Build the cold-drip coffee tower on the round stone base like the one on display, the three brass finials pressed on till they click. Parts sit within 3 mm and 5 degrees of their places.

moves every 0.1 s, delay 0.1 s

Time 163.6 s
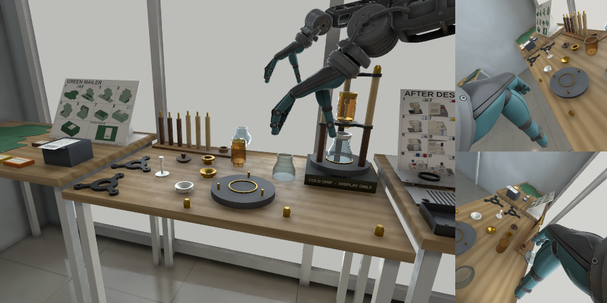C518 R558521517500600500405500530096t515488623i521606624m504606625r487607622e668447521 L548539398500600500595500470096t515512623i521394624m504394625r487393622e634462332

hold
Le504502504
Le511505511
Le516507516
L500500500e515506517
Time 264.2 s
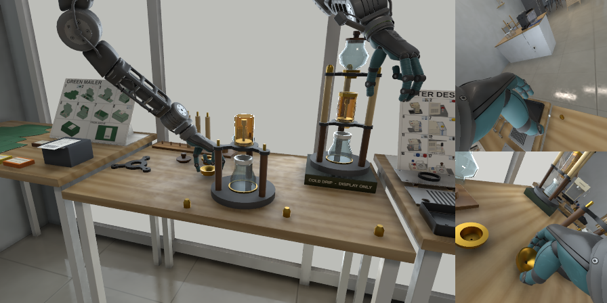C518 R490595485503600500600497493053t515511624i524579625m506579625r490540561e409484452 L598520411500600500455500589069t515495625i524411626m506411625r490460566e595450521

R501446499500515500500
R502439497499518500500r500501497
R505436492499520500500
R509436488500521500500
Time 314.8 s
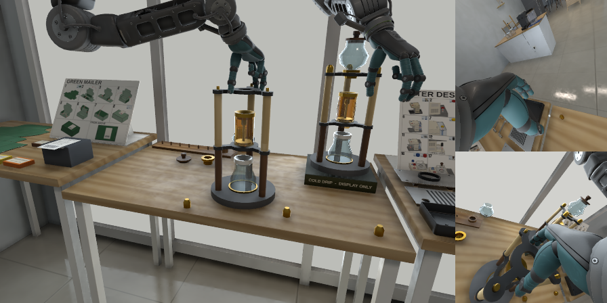C518 R519522449500600500574500567096t515490624i524601625m507603625r490540562e415486435 L597520411500600500455500589069t515495625i524411626m506411625r490460566e595450521

R500499500
R500493500
R500487498500501500500t500506500i500494500m500495500
R500482493500503500500t500512500i500488500m500489500
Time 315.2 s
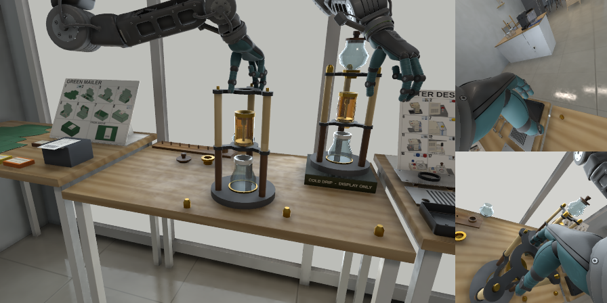C518 R519521449500600500574500567095t515492624i524602625m506602626r490540566e415486435 L597520411500600500455500589069t515495625i524411626m506411625r490460566e595450521

R498480485500506500500t500511500i500489500m500489500e498499490
R495483469501511500500t500511500i500490500m500488500e491498480
R491491455501514499500t500512500i500489500m500488500
R486507451501517499500t500512500i500489500m500488500
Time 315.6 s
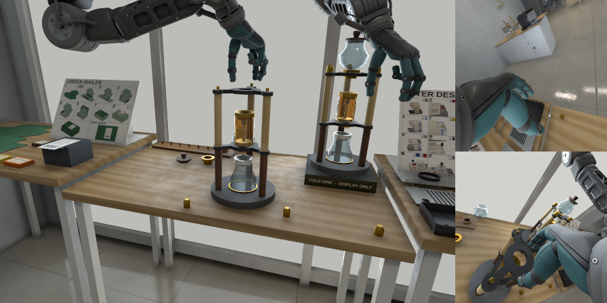C518 R518513442501600501580499560069t515505625i524588626m506589626r490540566e414486431 L598520411500600500455500589069t515495625i524411626m506411625r490460566e595450521

R481525457501519499500t500511500i500489500m500488500
R475541471500521499500t500509500i500495500m500495500
R471550486500521499500t500502500i500494500m500494500
R469554500500520499500t500503500e463488536
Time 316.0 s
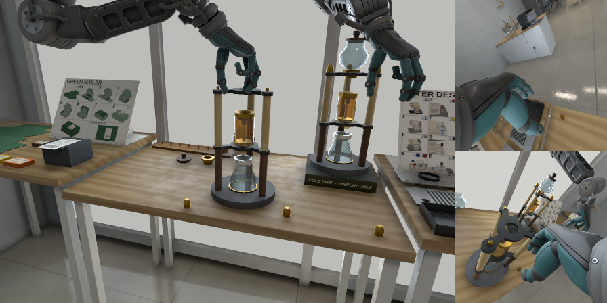C518 R510522424503600502593497536042t515519625i524575626m506575626r490540566e401484431 L598520411500600500455500589069t515495625i524411626m506411625r490460566e595450521

R468555506499520499500t500503499i500497499m500497499
R468554510499520499500t501513497i499493498m500494498r500501498
R468554510500519499500t500501500i500499500m500499500r500500501
R469554509500518499500i500501501m500501501r500500501
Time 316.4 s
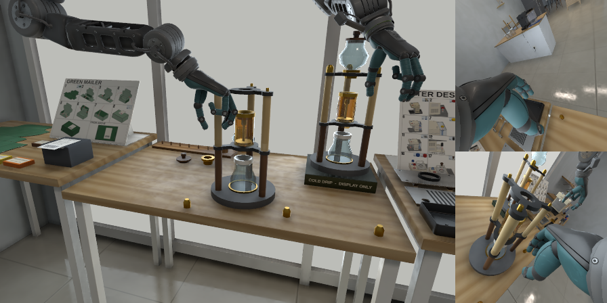C518 R497545426504600501600496506031t515524624i524570625m506570625r490540565e387478446 L597520411500600500455500589069t515495625i524411626m506411625r490460566e595450521

R470554507499517500500
R472555505499517500500
R475555503499515499500i500501500
R481551501499510499500
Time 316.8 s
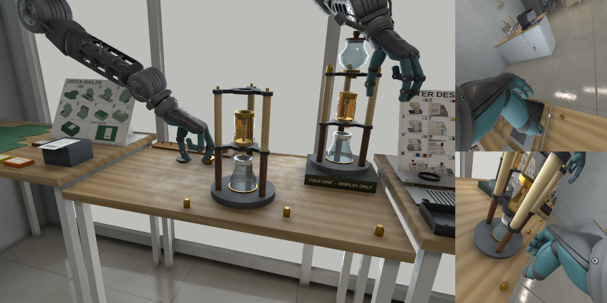C518 R484569429505600500598495480034t515522624i524571626m506571625r490540566e386475459 L597520411500600500455500589069t515495625i524411626m506411625r490460566e595450521

R487545499500506500500
R494534498500503500500
R498522498
R500511500
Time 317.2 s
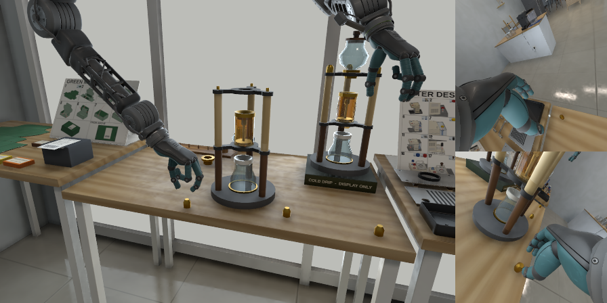C518 R478588429506600498595494470034t515522624i524571626m506571626r490540566e391478457 L598520411500600500455500589069t515495625i524411626m506411625r490460566e595450521

hold
hold
hold
R501507500
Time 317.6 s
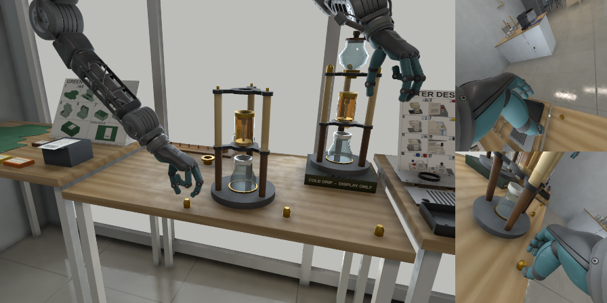C518 R478591429506600498595494470034t515522624i524572626m506571626r490540566e393479456 L597520411500600500455500589069t515495625i524411626m506411625r490460566e595450521

R501514501
R502516500
R501516500t500505500i500494500m500495500
R501512500
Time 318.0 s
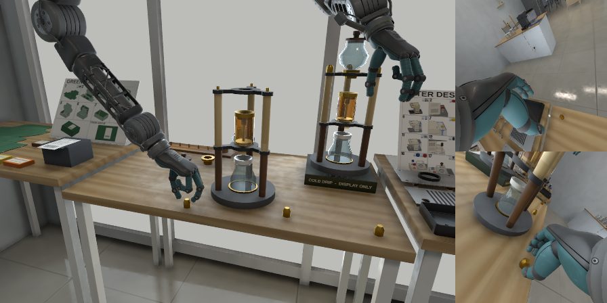C518 R478595429506600498595494470034t515522624i524572626m506571626r490540566e396481453 L598520411500600500455500589069t515495625i524411626m506411625r490460566e595450521

R501507500t500505500i500494500m500494500
R500503500t500505500i500494500m500494500
Rt500504500i500494500m500494500
R500501500t500504500i500493500m500494500
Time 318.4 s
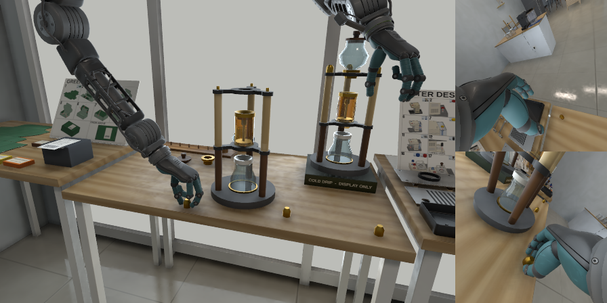C518 R478599429506600498595494470022t515528624i524564626m506564626r490540566e399482451 L597520411500600500455500589069t515495625i524411626m506411625r490460566e595450521

Rt500499500i500493500m500499500
R500500500t500504499i500497499m500498499
Rt501512497i499496498m500495498r500500498
Rt502515496m500494498r500500497
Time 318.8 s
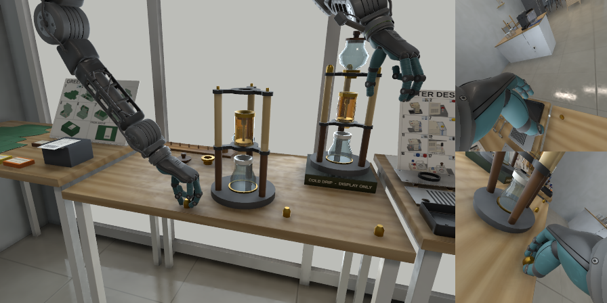C518 R478599429506600498595494470017t515528625i524558626m506561626r490540566e399482451 L598520411500600500455500589069t515495625i524411626m506411625r490460566e595450521

R500499500i499495498m499494497r500500497
R500492500500499500500i498493497m499493497r500500497
R500483501500497500500r500500497
R498471507500494500500t501513496r500500497
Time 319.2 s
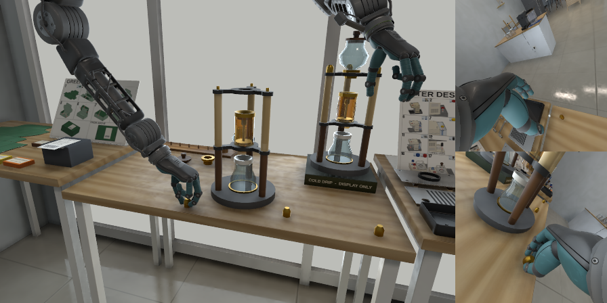C518 R478598429506600498595494470015t515531624i524560626m506560625r490540563e398482451 L598520411500600500455500589069t515495625i524411626m506411625r490460566e595450521

R498461514500491500500
R496452523500489500500r500501497
R495446527500487500500t501515496i499492498m500493497e464478509
R494443529500485500500t501517495i499491497m500492497r500501498e465477504
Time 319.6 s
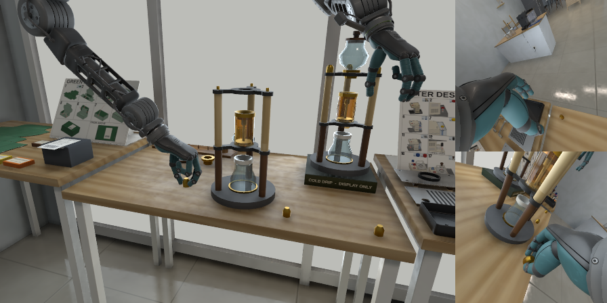C518 R477582435506600499598494482015t515531624i523560625m506560625r490541559e386476455 L597520411500600500455500589069t515495625i524411626m506411625r490460566e595450521

R495443529500484500500t501518495i499490497r500501498e468479498
R499443529500483500500e473482494
R503442529500483500500m500491496r500501499e479485492
R510442527501483500500i497491497r500501499e488492491
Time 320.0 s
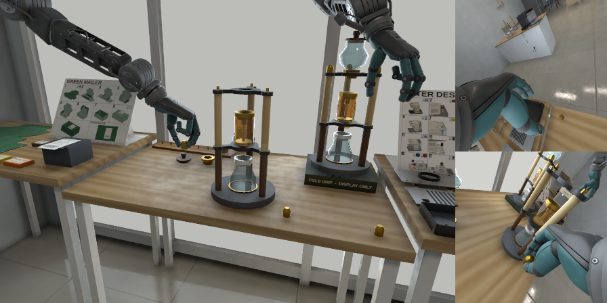C518 R476557447505600500600495505014t515531624i525559626m506560626r490542556e372467456 L597520411500600500455500589069t515495625i524411626m506411625r490460566e595450521

R517444525501483500500e499501493
R527447521500483499500e513512495
R535450519500483500500
R543455517501484500500
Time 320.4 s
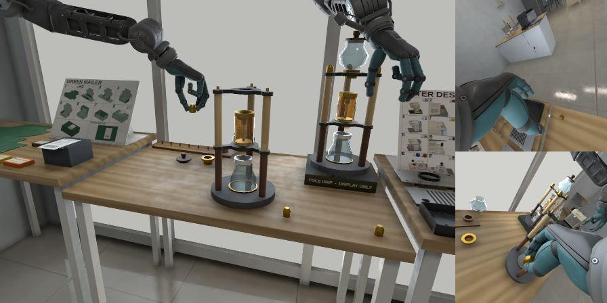C518 R483533458506600502595494530014t515531624i524559626m506560626r490543555e371466453 L597520411500600500455500589069t515495625i524411626m506411625r490460566e595450521

R549460515501484500500
R554466512500484500500
R556471511500485500500e573527499
R554480509501487500500e569519499
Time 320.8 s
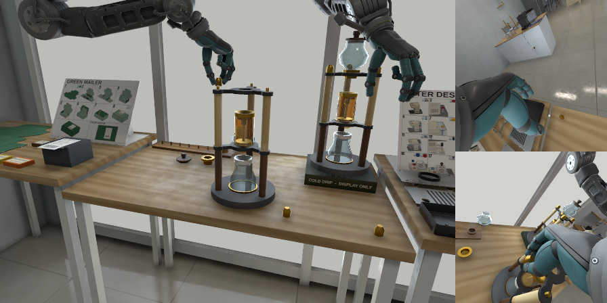C518 R503516464505600503585495552014t515531625i524559626m506560626r490543555e393480452 L597520411500600500455500589069t515495625i524411626m506411625r490460566e595450521

R547490507501490500500e560511497
R533500504500492500500
R520507503500495500500
R509507501501498500500
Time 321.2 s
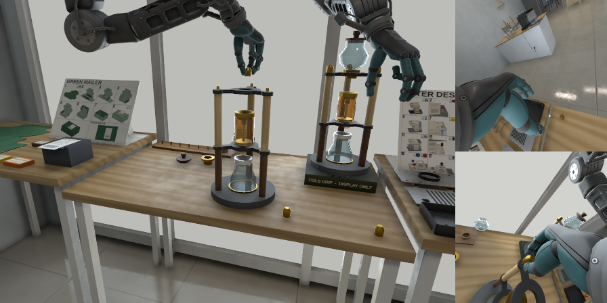C518 R523511467504600503575495565014t515531624i524559626m506560626r490543555e418486450 L598520411500600500455500589069t515495625i524411626m506411625r490460566e595450521

hold
R500500500500500499500
hold
R499501500
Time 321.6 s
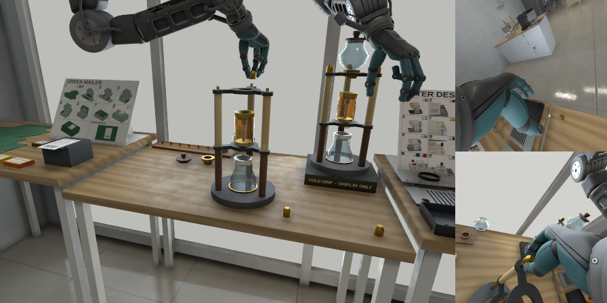C518 R525512468504600504574494567014t515531624i524559626m506560626r490543555e421486449 L597520411500600500455500589069t515495625i524411626m506411625r490460566e595450521

R499503500499500499500
R498505501497500498500
R498506501
R499505501
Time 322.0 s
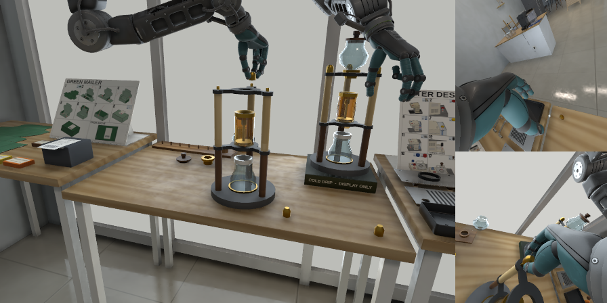C518 R525514468506600502574494567014t515531624i524559626m506560626r490543555e419486449 L598520411500600500455500589069t515495625i524411626m506411625r490460566e595450521

R501503500
hold
hold
hold
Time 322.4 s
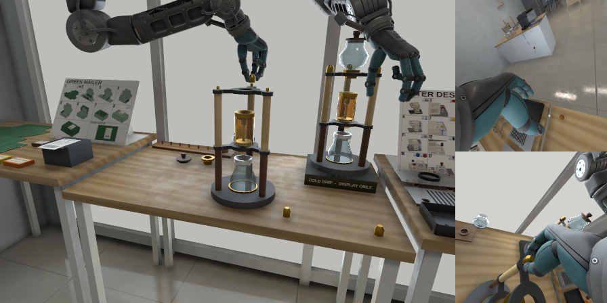C518 R525515468506600501574494567014t515531624i524559626m506560626r490543555e419486449 L597520411500600500455500589069t515495625i524411626m506411625r490460566e595450521

R500501500500500501500
hold
R500502499500500501500
R500504499
R500505500
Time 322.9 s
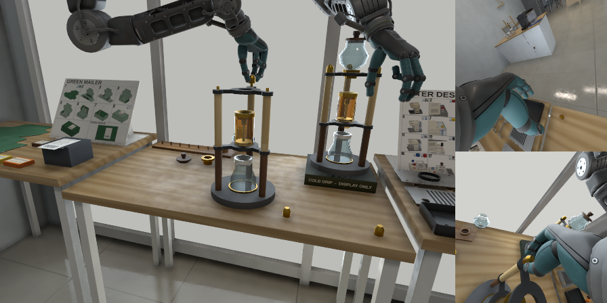C518 R525516468505600501574495567014t515531624i524559626m506560626r490543555e419486449 L597520411500600500455500589069t515495625i524411626m506411625r490460566e595450521

R500504501
hold
R500500500
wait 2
R500501500
R500502500t501514496i499493498m500494498
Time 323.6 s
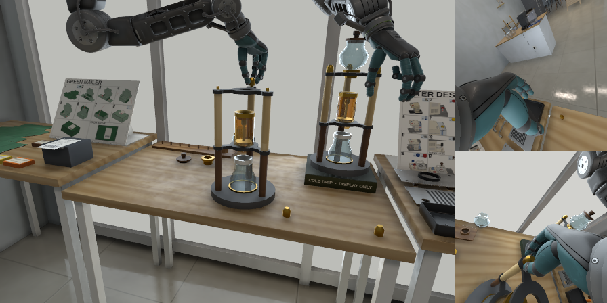C518 R525517468505600501574495567014t515531624i524559626m506560626r490543555e419486449 L597520411500600500455500589069t515495625i524411626m506411625r490460566e595450521

R500502500t500505499i500498499m500498499
Rt500499500i500501500m500501500
R500500500t500497500i499503500m500503500
Rt500495500i499505500m500505500
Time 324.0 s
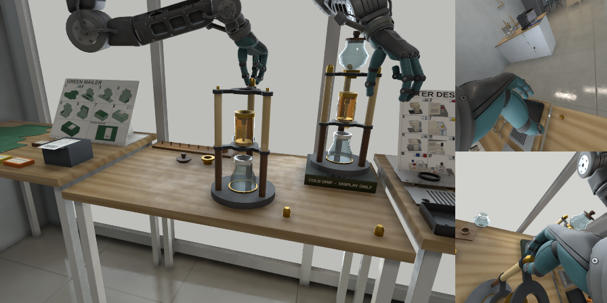C518 R525518468505600501574495567016t515530625i524560626m506561626r490543555e419486449 L597520411500600500455500589069t515495625i524411626m506411625r490460566e595450521

Rt500490499i500512499m500511499r500498504
Rt500494500i500509500m500508500r500499505
Rt500498500i500505500m500504500r500499505
R500499500r500499506
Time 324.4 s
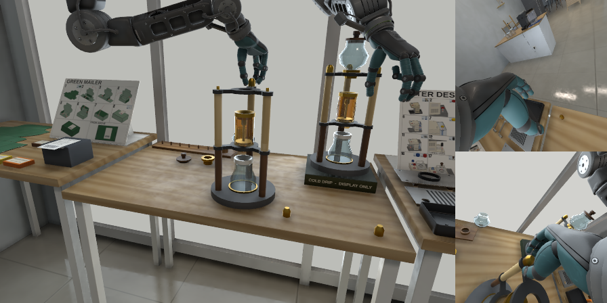C518 R525518468505600501574495567034t515522624i524571625m506571625r490541559e419486449 L597520411500600500455500589069t515495625i524411626m506411625r490460566e595450521

R501492501r500499505
R503485503r500499504
R508485507
R511489509
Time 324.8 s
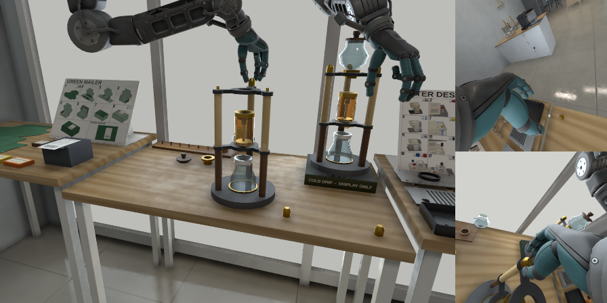C518 R525515468505600501574495567034t515522625i523571626m506571626r490540565e420486449 L597520411500600500455500589069t515495625i524411626m506411625r490460566e595450521

R510495509
R506499506
hold
R501500501
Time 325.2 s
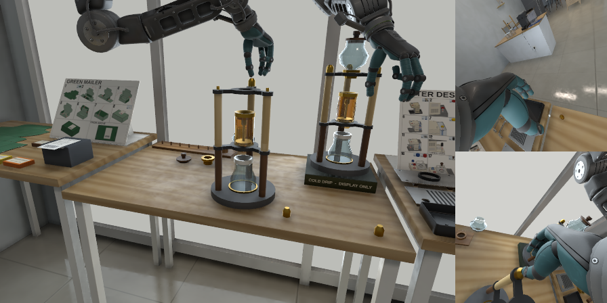C518 R529512472505600501574496567034t515523625i523571626m506571626r490540566e424486451 L597520411500600500455500589069t515495625i524411626m506411625r490460566e595450521

hold
hold
R499503500
R499505501
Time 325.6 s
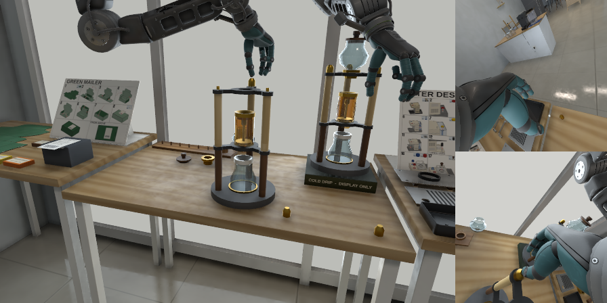C518 R529512472505600501574495567034t515523625i523571626m506571626r490540566e425485451 L597520411500600500455500589069t515495625i524411626m506411625r490460566e595450521

R499507500
R498509500e497499503
R497512499
R497514500
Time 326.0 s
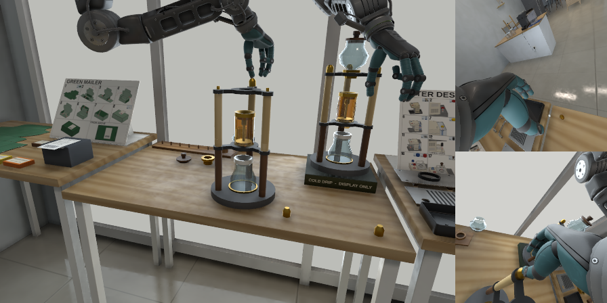C518 R529513472505600501574495567032t515524624i523571626m506571626r490540566e424485451 L598520411500600500455500589069t515495625i524411626m506411625r490460566e595450521

R497516499t500497501
R496518499
Rt501492502
Rt501489503
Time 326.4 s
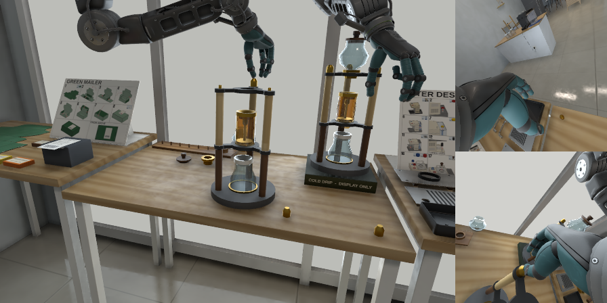C518 R529513472505600501574495567027t514530622i523571626m506571626r490540566e424485452 L598520411500600500455500589069t515495625i524411626m506411625r490460566e594450521

R496512500t501486504
R497508500t501485504
R498504500t501484504
R499501500t501489502
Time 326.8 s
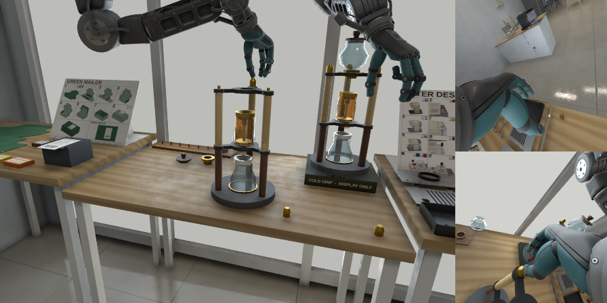C518 R529513472505600501574496567032t515524624i523571626m506571626r490540566e424485452 L598520411500600500455500589069t515495625i524411626m506411625r490460566e594450521

R499499500
R499498500t500496500
R500498500t500500499
Rt499506499
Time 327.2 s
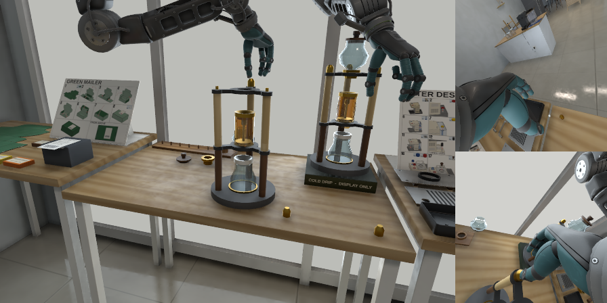C518 R529512472504600501574496567042t516514626i523571626m506571626r490540566e424485451 L597520411500600500455500589069t515495625i524411626m506411625r490460566e595450521

Rt499507499
Rt500506499
hold
hold
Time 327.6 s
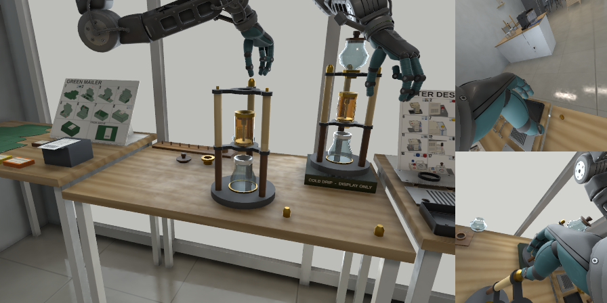C518 R529512472505600501574496567035t515521625i523571626m506571626r490540566e424485451 L597520411500600500455500589069t515495625i524411626m506411625r490460566e595450521

R499494495
R498489488
R496488474500503500500
R493491461500506501500 L499500499t500495500i500505500m500506500
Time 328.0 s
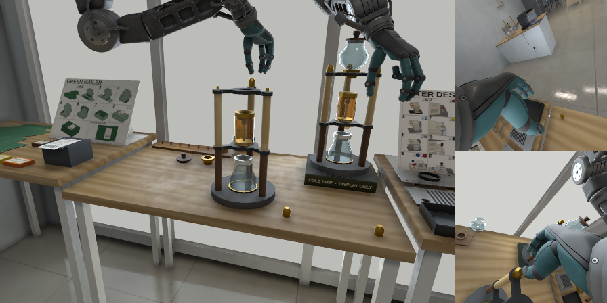C518 R529509470505600501574495567034t515523624i523571626m506571626r490540566e425485450 L597520411500600500455500589069t515495625i524411626m506411625r490460566e595450521

R489497449500510501500e488503474 L493500497500501500500t500489500i500511500m500512500
R487503442500512501500e480503451 L485500494500504500500t500489500i500511500m500512500
R483510440499513501500e473499442 L472501492500508500500t500490500i500511500m500512500
R481516441499514501500e469496459 L462502493499511500500t500491500i500506500m500505500
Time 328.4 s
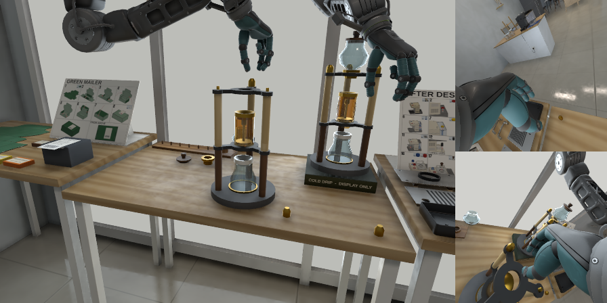C518 R524508450504600501582496557034t515523624i523571626m506571626r490540566e419487438 L595520410500600500457500590051t515486625i524420626m506422625r490460566e594452520

R479522445500515501500 L453507501499515500500t500497500i500506500m500504500
R477526448500516501500 L447514510499518499500t500497500
R475529450500516501500 L448522517498520500500t500498499i499503499m500503499
R473532452500515501500 L453530522498521500500t500492498i499505499m500504499r500500498
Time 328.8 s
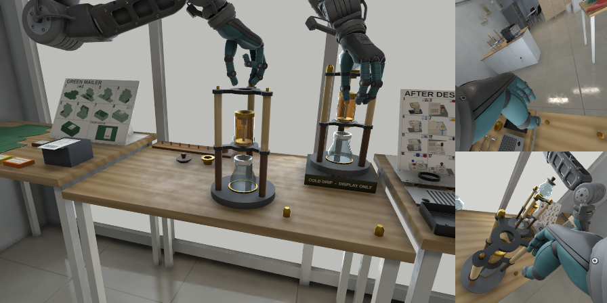C518 R515516425503600500593498537034t515523624i523571626m506571626r490540566e406484427 L576523410501600499477502597037t515480625i524428626m506428625r490460566e591455521

R472534454500514501500 L461537522498521500500t500499500i500499500m500499500r500500501
R471534456500514501500 L466544519498520501500m500498501r500500501
R472531461500512501500e481493502 L472551514499519501500r500500501
R476526467500510501500 L479555508499518500500
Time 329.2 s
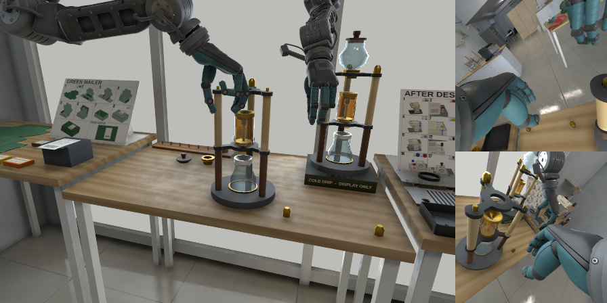C518 R503530406501600500599499516034t515523624i523571626m506571626r490540566e394481426 L558538419500600496508504600033t515477624i524429625m506429625r490460566e589456524

R482519476499508501500 L485557501499514500500
R488513484499505500500 L488558498499509501500
R493507493 L490558496500505501500
R498502497500501500500 L493557494500502500500
